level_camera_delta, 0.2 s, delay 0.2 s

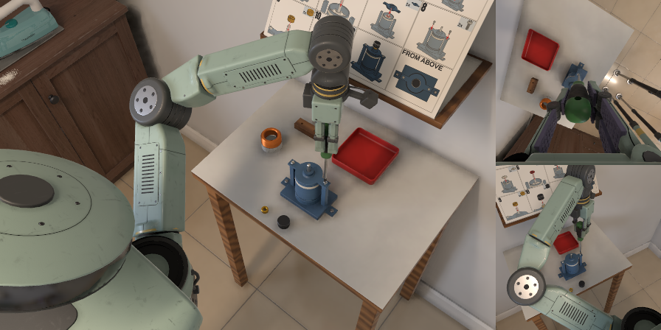R 88 783 620, 2 100 1, -25 2 -97, 31. Base. Camera 1064, -8 81 58, 100 10 0

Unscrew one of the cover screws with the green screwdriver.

R500502500500556500470 B500500500
